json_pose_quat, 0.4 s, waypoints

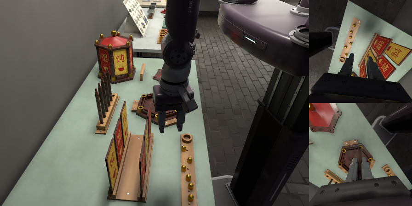R 229 -248 190, 1 0 -100, -69 72 -1, 13. L 375 140 230, 1 0 -100, 100 -4 1, 40. Base. Camera 510 582 646, -16 -79 -59, -98 19 1
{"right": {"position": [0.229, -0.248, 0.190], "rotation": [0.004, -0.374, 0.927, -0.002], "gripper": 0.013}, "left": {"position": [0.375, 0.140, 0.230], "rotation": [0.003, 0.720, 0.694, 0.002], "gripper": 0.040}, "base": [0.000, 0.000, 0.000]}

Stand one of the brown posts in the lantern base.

{"right": {"position": [0.229, -0.248, 0.184], "gripper": 0.000}, "left": {"position": [0.376, 0.140, 0.230]}}
